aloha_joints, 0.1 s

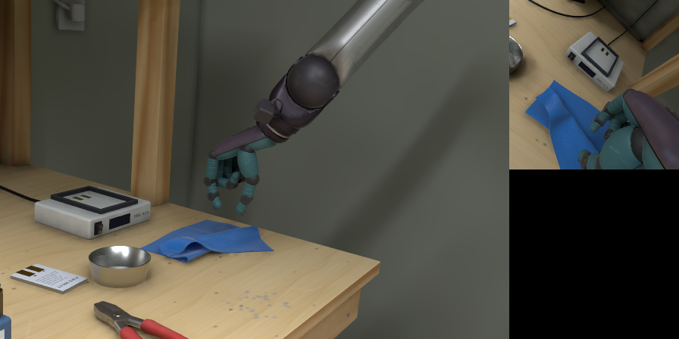R joints -6 43 15 101 85 -16 -82, 596 161 76, 0 0 -100, 100 9 0, 14, tips 15 26 124, 15 68 125, 6 43 74, -10 41 66, -21 39 59. Torso joints 649. Camera 83 973 360, 49 -84 -23, -85 -52 9
[-0.106, 0.752, 0.268, 1.769, 1.489, -0.279, -1.426, 0.15, 0.015, 0.026, 0.124, 0.015, 0.068, 0.125, 0.006, 0.043, 0.074, -0.010, 0.041, 0.066, -0.021, 0.039, 0.059, 0.649]

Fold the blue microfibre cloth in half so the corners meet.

[0.008, 0.720, 0.306, 1.891, 1.169, -0.257, -1.178, 0.15, 0.015, 0.026, 0.124, 0.015, 0.068, 0.125, 0.006, 0.043, 0.074, -0.010, 0.041, 0.065, -0.021, 0.039, 0.059, 0.650]
